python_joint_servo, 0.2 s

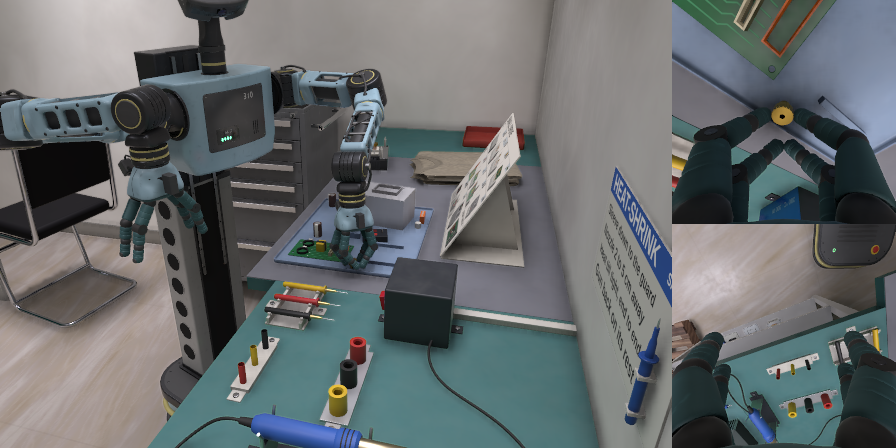R joints 13 100 -2 112 -76 97 111, 380 -425 219, 0 0 -100, 0 100 0, 112, tips 19 -66 131, 19 66 131, -19 66 131, -19 -66 131. L joints 95 7 -114 79 95 -62 -50, 501 -27 31, 12 -7 -99, 53 85 0, 20, tips 18 16 131, 19 -20 131, -19 -7 131, -19 8 131. Torso joints 655. Base. Camera 1098 -873 602, -55 72 -42, 80 60 -2
right.servo_j([0.234, 1.752, -0.033, 1.947, -1.329, 1.693, 1.937])
right.gripper.move(0.112)
right.move_thumb(0.019, -0.066, 0.131)
right.move_index(0.019, 0.066, 0.131)
right.move_middle(-0.019, 0.066, 0.131)
right.move_ring(-0.019, -0.066, 0.131)
left.servo_j([1.664, 0.130, -1.987, 1.386, 1.651, -1.081, -0.880])
left.gripper.move(0.020)
left.move_thumb(0.018, 0.016, 0.131)
left.move_index(0.019, -0.020, 0.131)
left.move_middle(-0.019, -0.007, 0.131)
left.move_ring(-0.019, 0.008, 0.131)
torso.move(0.655)
base.move(0.000, 0.000, 0.000)

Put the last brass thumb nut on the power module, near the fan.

left.gripper.move(0.010)
left.move_thumb(0.019, 0.010, 0.128)
left.move_index(0.019, -0.009, 0.127)
left.move_middle(-0.019, 0.001, 0.126)
left.move_ring(-0.019, -0.001, 0.126)
